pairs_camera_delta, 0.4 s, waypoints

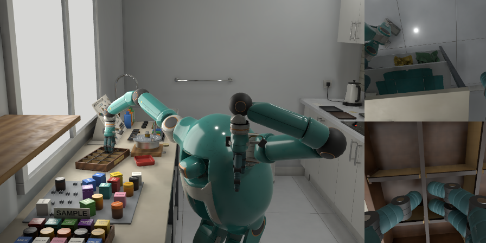R -419 172 2284, -2 98 18, -27 17 -95, 7, tips 0 -13 145, 12 11 146, -12 11 146. L 176 177 1234, 0 97 23, -18 22 -96, 126, tips 0 75 145, 12 -74 147, -12 -74 147. Base. Camera 722, 0 -97 -23

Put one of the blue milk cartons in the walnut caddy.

R: position x=+0 y=+0 z=+0 grip=+6 thumb thumb_x=+0 thumb_y=-2 thumb_z=+1 index index_x=+0 index_y=+4 index_z=+1 middle middle_x=+0 middle_y=+2 middle_z=+0 | L: position x=+0 y=+0 z=+0
